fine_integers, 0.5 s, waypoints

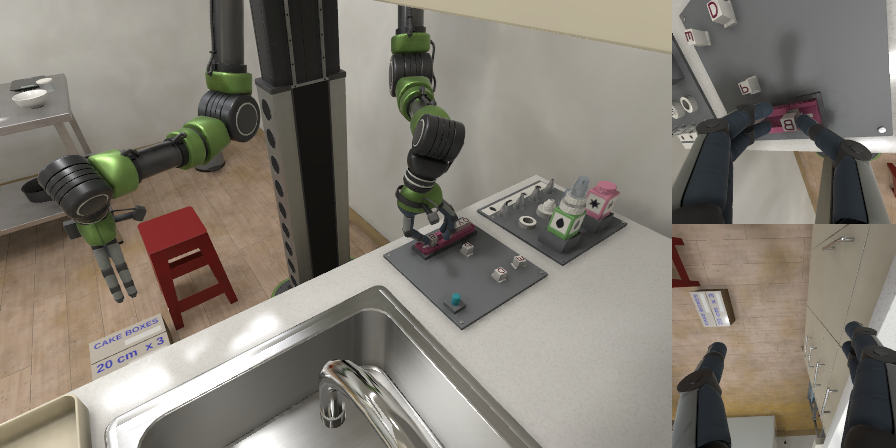R 230 -618 67, 3 -6 -100, 100 6 2, 126, tips 0 -75 146, 12 74 147, -12 74 147. L 488 -10 48, 16 37 -92, -40 -83 -40, 26, tips 0 22 146, 12 -21 147, -12 -21 146. Base. Camera 927 -511 589, -68 39 -62, 53 85 -4
23010,-61802,6664,21124,22382,-412,12610,0,-7486,14558,1152,7364,14674,-1152,7364,14674,48825,-1009,4760,-26682,6091,-1046,2636,0,2238,14585,1151,-2066,14657,-1152,-2149,14625,0,0,0

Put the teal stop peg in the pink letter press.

22989,-61803,6666,21124,22380,-423,12610,0,-7483,14560,1151,7360,14675,-1152,7360,14675,48837,2175,4754,-26679,6081,-1050,2658,0,2226,14589,1152,-2128,14681,-1151,-2200,14632,0,1,-2
